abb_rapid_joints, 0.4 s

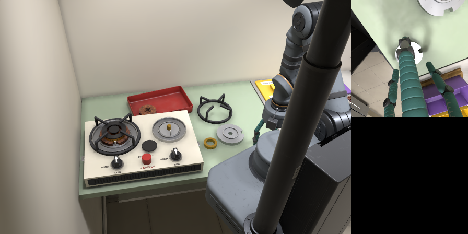R joints 104 -88 38 142 -9 0 -93, 255 -219 49, 0 0 -100, 100 -6 0, 85. Torso joints 795. Base. Camera -287 565 987, 62 -41 -67, -54 -84 1
MoveAbsJ [103.7,-87.7,37.9,141.9,-9.3,-0.1,-92.9], vmax, fine, tool0;
g_MoveTo 85.1;
Set_torso [794.5];
Set_base [0.0,0.0,0.0];

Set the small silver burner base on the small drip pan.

MoveAbsJ [104.6,-88.5,42.1,140.4,-0.2,-3.2,-102.9], vmax, fine, tool0;
Set_base [0.0,-0.1,0.0];
